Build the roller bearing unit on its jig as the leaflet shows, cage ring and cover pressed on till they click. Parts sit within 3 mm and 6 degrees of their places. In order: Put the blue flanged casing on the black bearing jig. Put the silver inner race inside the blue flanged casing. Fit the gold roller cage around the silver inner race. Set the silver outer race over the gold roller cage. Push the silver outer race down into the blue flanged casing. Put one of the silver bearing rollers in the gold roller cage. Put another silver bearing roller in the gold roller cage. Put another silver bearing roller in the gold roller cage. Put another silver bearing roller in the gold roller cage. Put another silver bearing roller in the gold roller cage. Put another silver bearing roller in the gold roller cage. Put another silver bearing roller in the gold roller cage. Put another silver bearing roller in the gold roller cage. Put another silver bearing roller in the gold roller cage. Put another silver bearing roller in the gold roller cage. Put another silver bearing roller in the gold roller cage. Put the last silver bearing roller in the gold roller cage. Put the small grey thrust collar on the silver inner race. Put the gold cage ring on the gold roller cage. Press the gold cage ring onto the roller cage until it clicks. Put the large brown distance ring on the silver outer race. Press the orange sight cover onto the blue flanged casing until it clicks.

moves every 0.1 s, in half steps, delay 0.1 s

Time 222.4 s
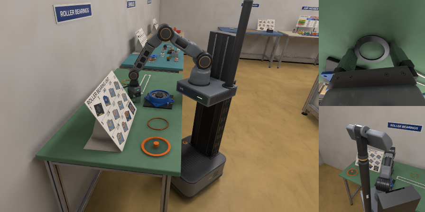C529 R462667574500600500438500579091e511549578

hold
R500490500500504500500
R502472499500510500500
R510452497500520500500
R519438492500530500500
R530438487500536500460
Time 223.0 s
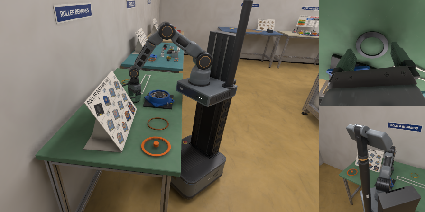C529 R463660574500600500447500585091e516542578

R542446481500538500460
R558458477500538500460
R571470473499536498500
R584482467499534498460
R593490462499532498460
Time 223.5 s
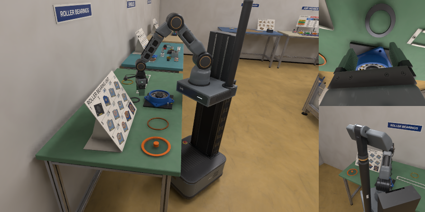C529 R480648567499600500482500598069e529530575

R600496458502530499460
R602500457502530499468
R589504463500530500500
R569506473498530499500
R545506482498526499500
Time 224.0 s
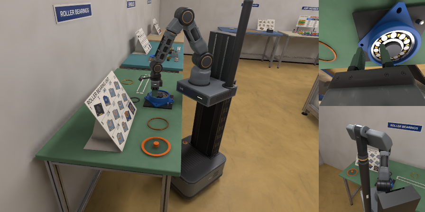C529 R502648558499600500507500600030e540524570

R522506491499522498500
R509504495500514500500
R504502499500506500500
hold
hold
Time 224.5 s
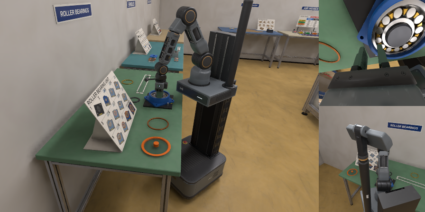C529 R507650556499600500521500598028e541523569

hold
hold
R488508502
R476516503500500500496
R478520502
R488520502
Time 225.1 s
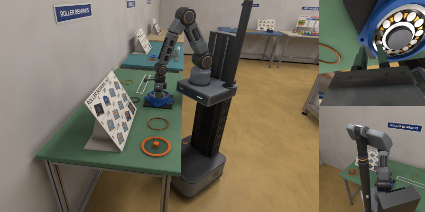C529 R504652556500600500520500598024e537526568

R496518501500500500500
R498516501
R498510501
R500504500
hold
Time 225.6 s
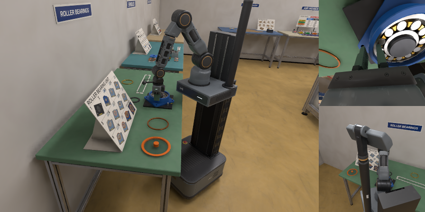C529 R503656556500600500520500598024e534528567

R500500500500500500476
hold
hold
hold
hold
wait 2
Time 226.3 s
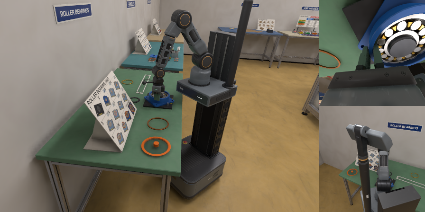C529 R503656556500600500522500598012e534528567

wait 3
R500500500500498500500
R496498501500502500500
R494498502500506500500
R492498502500510500500
R492496502500512500500
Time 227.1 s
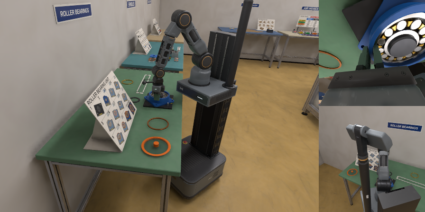C529 R502656556500600500526500597012e533528568

R492496502500514500500
R492494502500514500500
R492494502500514500500
R492492502500512500500
R494488502499510502500
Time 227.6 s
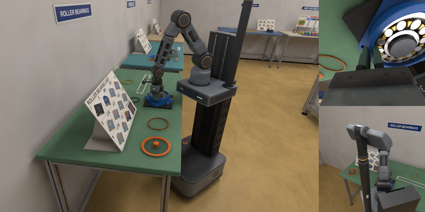C529 R501656557500600500534500594012e533528568

R496486501497508505500
R499482502497506505500
R499480502495506506500
R499480502495506506500
R499482502495506506500
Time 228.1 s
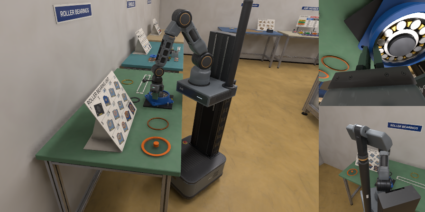C529 R500654557496600497538504592012e535527569

R499480504495506504500
R497476505495506504500
R497476505495506504500
R497478505493504506500
R497480505493504506500
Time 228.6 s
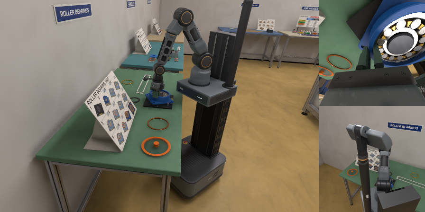C529 R500651558492599493542510590012e537525571

R499480504496504507500
R499480504495504506500
R500480506495502506500
R500478506495502506500
R500478506495504506500
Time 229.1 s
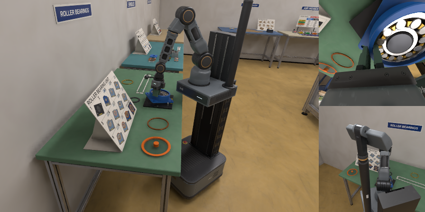C529 R500649558487599490543515589012e540523573

R500478508495504506500
R500480508495502506500
R502484506
R501490502499500504500
hold
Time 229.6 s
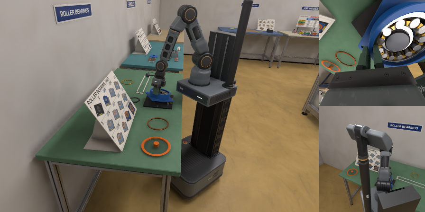C529 R501647559484598487545519587012e543521575

hold
hold
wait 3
R501490502499504502500
R499488504499508502500
R497488505496510501500
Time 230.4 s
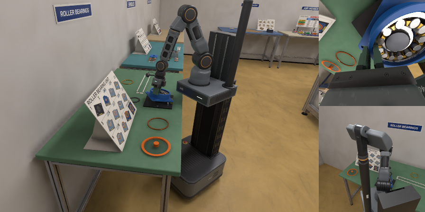C529 R501647559483598487546520587012e543521575

R497490503496514499500
R495494506498516499500
R495494506497520497500
R493494506497520497500
R493492506497520497500
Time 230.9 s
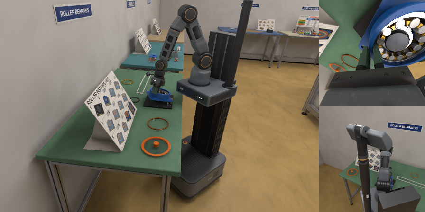C529 R499646561482598487557521580012e542521576

R493492506495520497500
R493492506495520497500
R494486508497518497500
R496484507497518497500
R496486507496518499500
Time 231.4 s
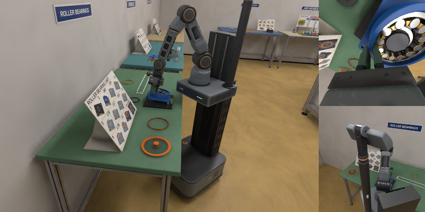C529 R496645562483598487569521569012e542521577

R498492507497516497500
R496492507497516497500
R498492507497514497500
R499492504499510498500
R501492502499506498500
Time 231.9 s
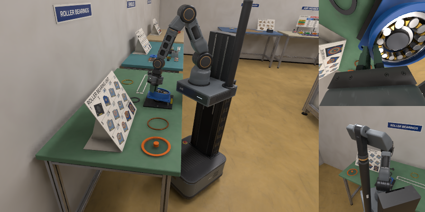C529 R495645564483598487577522559012e542521577

R502492501
hold
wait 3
R504494501
R504494501499504498500
R507496502501504498500
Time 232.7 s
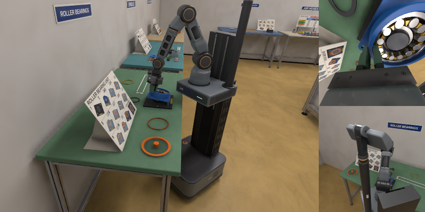C529 R495645564483598488579521558012e542521577

R507496502502504499500
R505494503502504499500
hold
hold
hold
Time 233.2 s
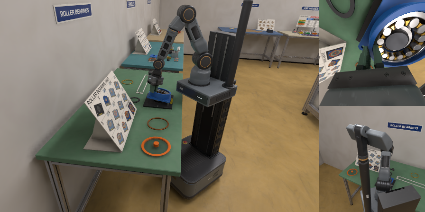C529 R495646564482598490579520557012e542521577

R504492501499502498500
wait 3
R502494501
R502496501501502496500
R502500501
R500500500503502495500
R500500500503502495500
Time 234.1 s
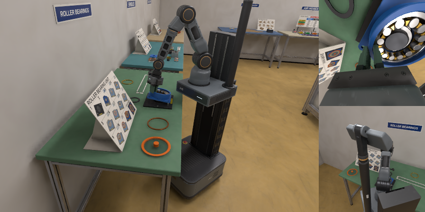C529 R495647564485598491580518557012e540522576

R499500498503500495500
R501500498503500495500
R499500498503500495500
R499502498502502493500
R499502498502500493500
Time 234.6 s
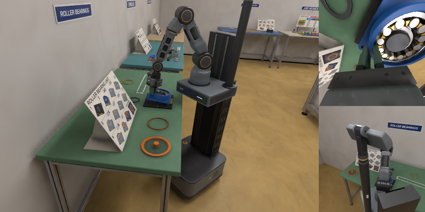C529 R494649564487599494581514558012e537524575

R500500500502500493500
R500500500503500495500
R500500500503502495500
R500502500505502494500
R500502500
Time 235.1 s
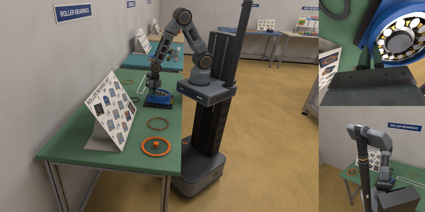C529 R494651563493600497581507558012e534526574

R502500499503500495500
R502500499505500494500
R502502499505500494500
R502502499505500494500
R502504499
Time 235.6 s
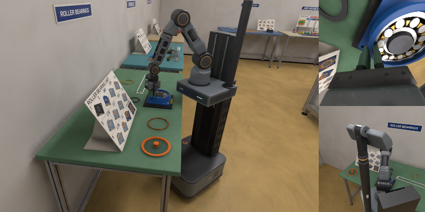C529 R493653563496600500581503558012e532528572

R502506499503500495500
R502510499502502493500
R502510499
R500490500498500501500
R502488501498500501500
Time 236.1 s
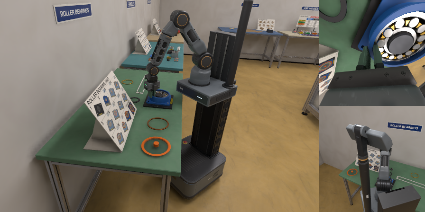C529 R493653563499600502581500558012e532528572

R500492500
hold
R500490500
hold
R500490500501502498500
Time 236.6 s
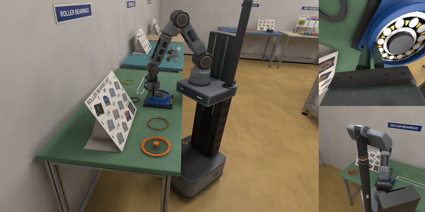C529 R493653563498600502581500558012e532528572

R500494500503502495500
R501496498
R501498498504500499500
R501500498
R502500499
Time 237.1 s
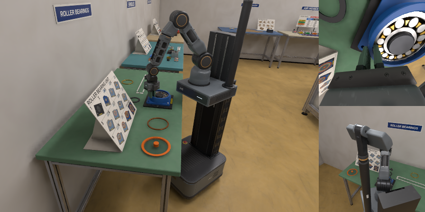C529 R493654563500600504581498558012e530530571

R502498499
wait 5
R500490500
hold
hold
hold
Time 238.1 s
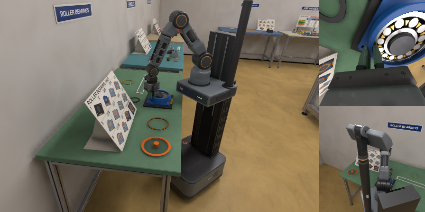C529 R493655563500600504581498558012e530530571

R500500500500500500510
hold
hold
hold
R502498499
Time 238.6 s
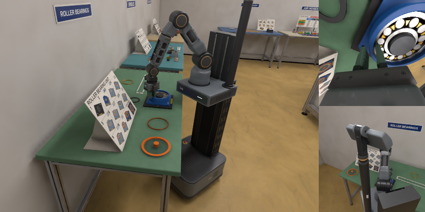C529 R493654563499600504581498558022e530530571

R504490501498492499500
R509482503498486499540
R519486513498482499540
R527494521498482501540
R532500524498484501540
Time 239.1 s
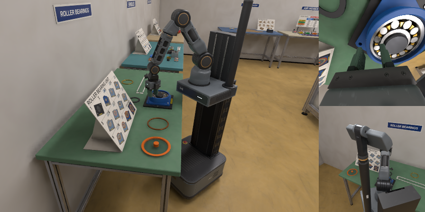C529 R497652565500600502574499568049e534527573

R532500524498484499533
R532502524498484499500
R532502524500484500500
R530502522500484500500
R524502518499486498500
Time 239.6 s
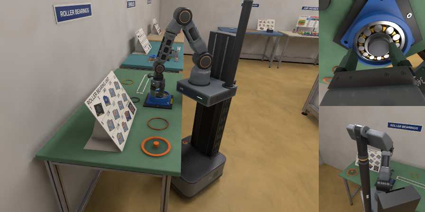C529 R506652572500600500562500579082e536524577

R514500512499492498500
R508500506
hold
R500500500500500500500
hold
hold
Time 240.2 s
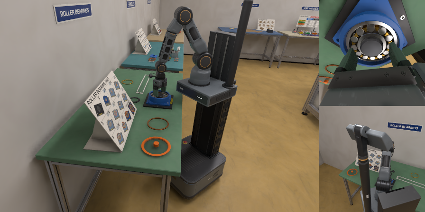C529 R507653573500600500560500580082e537524577

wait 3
R500512500
R498522501
R498522501
R500516500
R500512500
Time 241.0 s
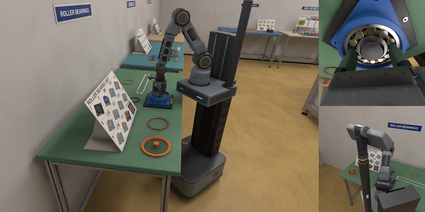C529 R507657573500600500560500580082e533527577

R500510500
R500510500500500500500
R500510500500498500500
R500510500500494500500
R500510500500488500500
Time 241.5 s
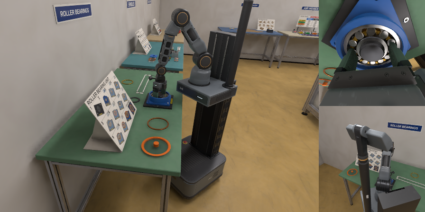C529 R507657573499600500559500581081e533527577

R500510500500484500500
R501510502500480500500
R500510500500480500500
R500510500500484500500
R500510500499488498500
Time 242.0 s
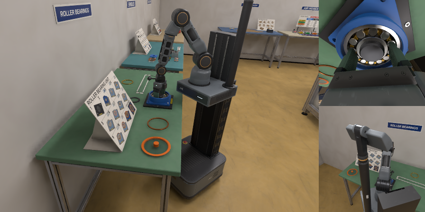C529 R507657573499600500548500587082e533527577

hold
R500510500500496500500
hold
hold
R500512500
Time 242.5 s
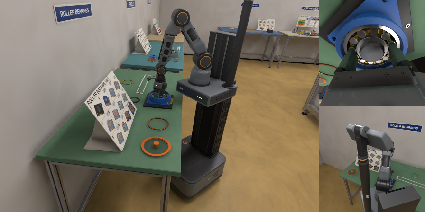C529 R507657573500600500547500588082e533527577

R500516500
R500518500
R500522500
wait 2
R500522500500492500500
R500522500500488500500
R500522500499484498500
R500522500499482498500
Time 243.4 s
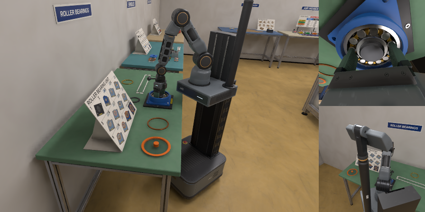C529 R507657573500600500544500590081e532527577

R498522501500484500500
R498522501500482500500
R498522501500480500500
R500522500500484500500
R500522500499488498500
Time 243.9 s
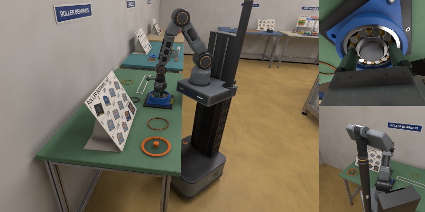C529 R507657573499600500536500593081e532527577

hold
hold
hold
hold
R500512500
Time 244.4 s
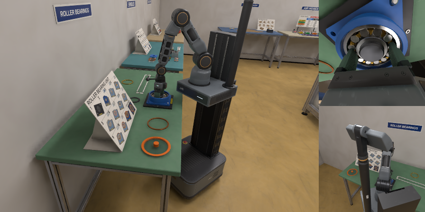C529 R507657573499600500534500594081e533527577

R500502500
R500494500498498494500
R502488499496496487500
R501488498492494479500
R503494497490494472500
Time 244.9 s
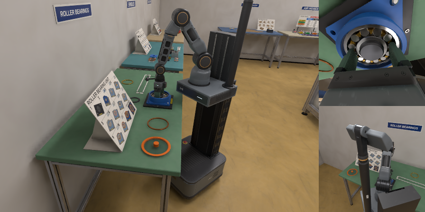C529 R507655573506600498531500595082e533527578

R504496499488494468500
R504496499488492468500
R504496499490492467500
R504496499493494469500
R502496499493494471500
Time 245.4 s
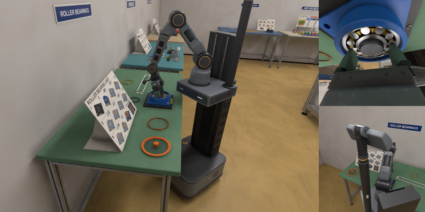C529 R508654573534593490525501597082e526532580

R502496499493494475500
R502498499495496485500
hold
R502500499499500498500
R500500500
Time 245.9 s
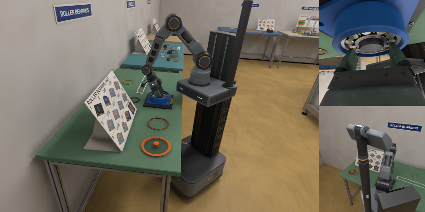C529 R509653573548587488522501597082e523535581

hold
hold
hold
R500504500501502502500
R501508502502504501500
R501510502
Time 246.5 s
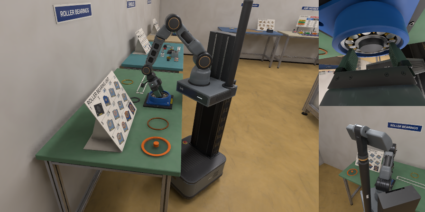C529 R509653573548587488523501597082e522535581

R500510500
R500508500
R500506500
R500506500
hold
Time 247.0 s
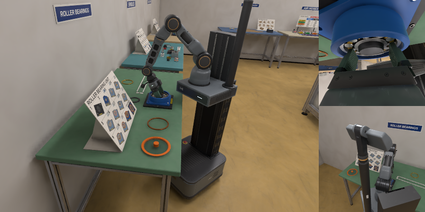C529 R509655573548587488524500597082e521536581

R500506500498498501500
R500506500498496501500
R500506500498494501500
R500506500498492501500
R500506500500488500500
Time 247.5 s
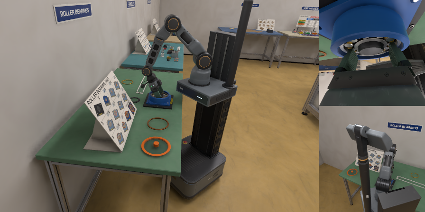C529 R509655573548587489521500598082e521536580

R500506500500488500500
R502506499500490500500
R502506501500490500500
R501506502500490500500
hold
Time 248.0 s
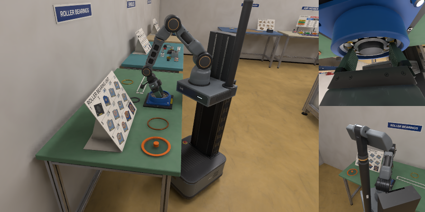C529 R509655573549587493512501599082e522536579

R500508500500496500500
hold
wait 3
R500506500500494500500
R500506500500492500500
hold
